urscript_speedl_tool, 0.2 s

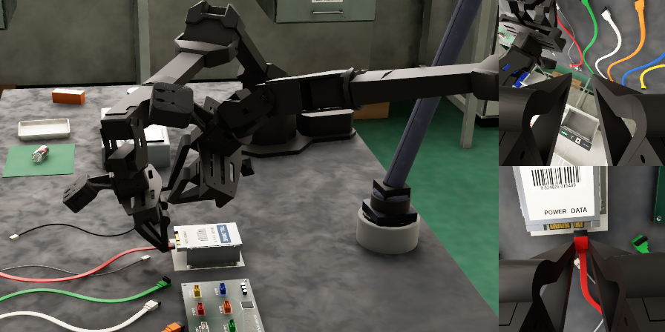R -123 633 1116, 25 97 4, 15 0 -99, 13. L -88 464 959, -62 73 29, 4 40 -92, 22. Camera 664, 1 41 91, 100 -2 0

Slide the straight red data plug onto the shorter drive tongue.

speedl(in_tool([0.004, -0.003, -0.003, 0.00, 0.00, 0.00]), a=5) # right
rq_move(223) # right
speedl(in_tool([0.000, 0.000, 0.000, 0.00, 0.00, 0.00]), a=5) # left
rq_move(169) # left
